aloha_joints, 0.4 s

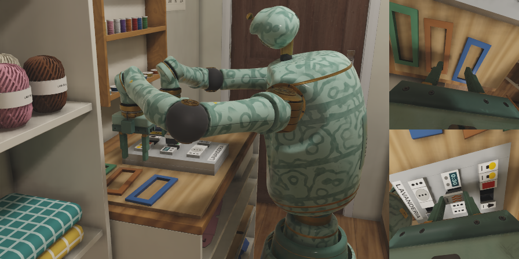R joints 100 -9 -73 77 132 -134 -136, 467 109 107, -1 1 -100, 100 0 -1, 43. L joints 114 62 -91 107 137 -119 -4, 497 321 107, 0 0 -100, -100 0 0, 53. Torso joints 213. Base. Camera 4 1291 532, 29 -90 -31, -95 -31 0
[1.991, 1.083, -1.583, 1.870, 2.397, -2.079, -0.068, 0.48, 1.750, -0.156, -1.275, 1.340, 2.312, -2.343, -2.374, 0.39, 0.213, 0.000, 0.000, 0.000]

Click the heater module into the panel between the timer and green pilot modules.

[1.990, 1.083, -1.583, 1.869, 2.397, -2.079, -0.069, 0.48, 1.734, -0.154, -1.280, 1.343, 2.295, -2.341, -2.379, 0.30, 0.213, 0.000, 0.000, 0.000]
